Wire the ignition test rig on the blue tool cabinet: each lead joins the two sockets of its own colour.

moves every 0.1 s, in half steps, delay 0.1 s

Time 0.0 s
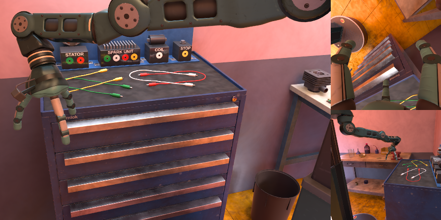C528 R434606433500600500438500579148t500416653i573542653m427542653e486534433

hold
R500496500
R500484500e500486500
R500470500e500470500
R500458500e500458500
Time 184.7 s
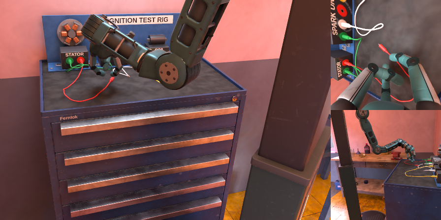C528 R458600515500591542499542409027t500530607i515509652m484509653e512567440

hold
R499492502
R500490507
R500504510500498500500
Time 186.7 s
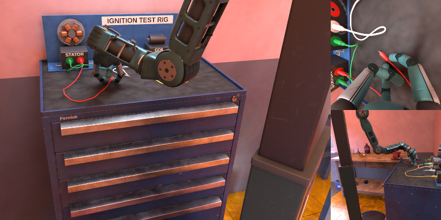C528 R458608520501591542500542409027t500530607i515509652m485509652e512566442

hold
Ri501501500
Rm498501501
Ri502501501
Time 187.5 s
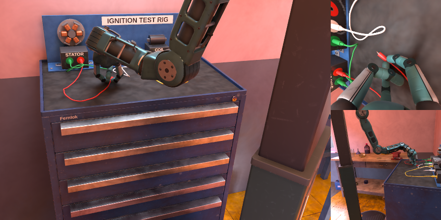C528 R458609520501591542500542409016t500530607i508505650m492505650e512566442

Ri495497497m506498497
Ri495497497m505498497
Rt500500498i495496497m506498497
hold
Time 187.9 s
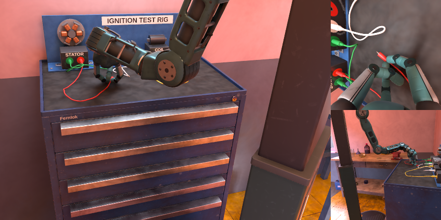C528 R458609520501591542500542409016t500530606i509505650m492505650e512566442

hold
hold
R509482492498498499500
R517460487497496498500
R526440505495492494500
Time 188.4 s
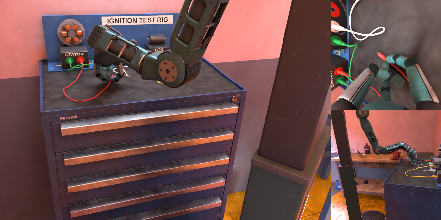C528 R460605519501591541502541409016t500530605i509505650m492505650e513567441

R533432529494486491500
R534450562494480491500
R533476587496476492500
R529496599496474492500
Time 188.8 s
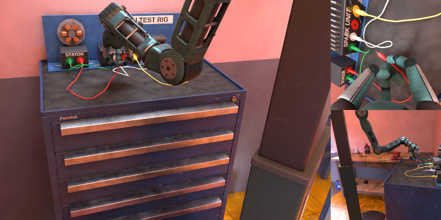C528 R467595531501593537517537408016t500530605i509505650m492505650e513565447

R523506597498474493500
R518516580498478496500
R510526557500484497500
R503526532500490500500
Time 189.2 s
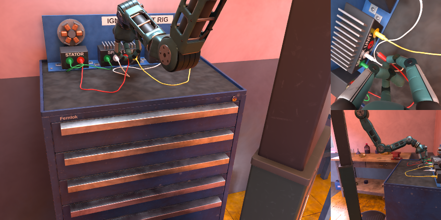C528 R471598549499594535533534412016t500530605i509505650m492505650e513562458

R498518513
R498508503
hold
hold
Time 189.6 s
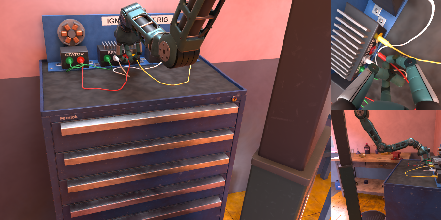C528 R471601550498594535534534412016t500530605i509505650m492505650e513561459

hold
Rt500499499i489494494m510494494
Ri485491489m515491489
hold
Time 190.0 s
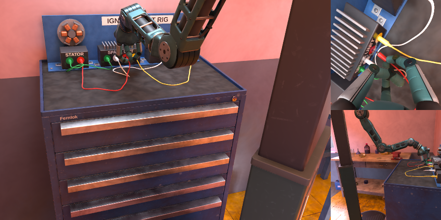C528 R471601550498594535534534412014t500529604i508504649m492504650e513561459

Ri486492490
hold
Rt500500501i487493491m513492491
hold
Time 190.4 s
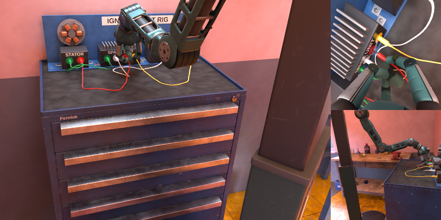C528 R471601550498594535534534412014t500529604i507504649m493504649e513561459

hold
hold
R498502503500498500500
R497502508500494500500
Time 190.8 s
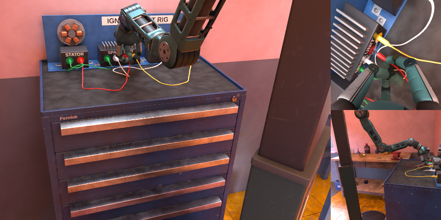C528 R470601550498594535535534413013t500529605i507504649m493504649e513561459

R497502510
R497500510
R497500510
R496500509
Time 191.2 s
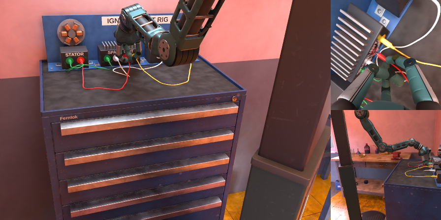C528 R470601553497594535537534413014t500529605i507504649m493504649e512560461

R494498511
R495498514
R495498516
R493498520
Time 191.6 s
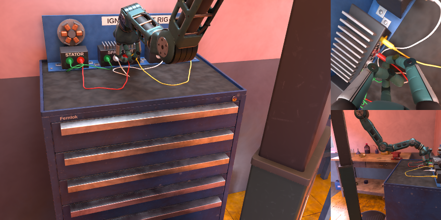C528 R469601554497594534537533413014t500529605i508504649m493504649e512559463

R491498523
R491496526
R491496528
R491500526t500500499
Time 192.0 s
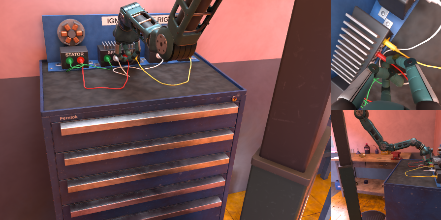C528 R469601555497594534537532413014t500529605i508505649m493504649e510558465

R491498526
hold
R493500522t500500501
R495500516
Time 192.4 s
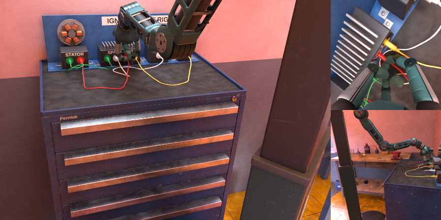C528 R469601555497594534537532413015t500529604i508505649m493504649e510557465

R497500510t500501502
R498500506
hold
hold
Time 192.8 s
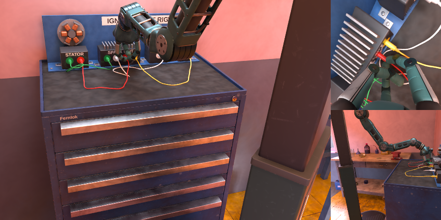C528 R469601555497594534537533413015t500530606i508505649m493504649e511558464

R500500507t500499498i503502499m496502500
Ri508504499m492504499
hold
Ri508504499m492504499
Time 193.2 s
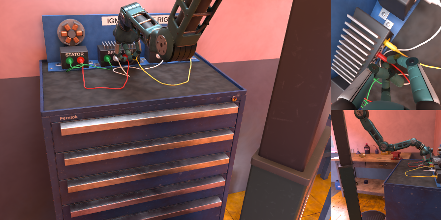C528 R469601556497594535537534413022t500529604i513508648m488507648e511558464

Rt500500501i505503502m493504502
Ri501501503m497502503
Rt500501502i498499503m501499503
Ri498499503m502499503
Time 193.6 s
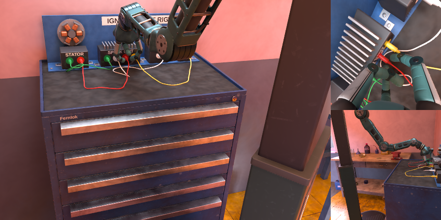C528 R469601556497594535537534413029t500529605i517510650m483510650e511558464

hold
hold
hold
hold
R500482493t500467538i501501500m499501500
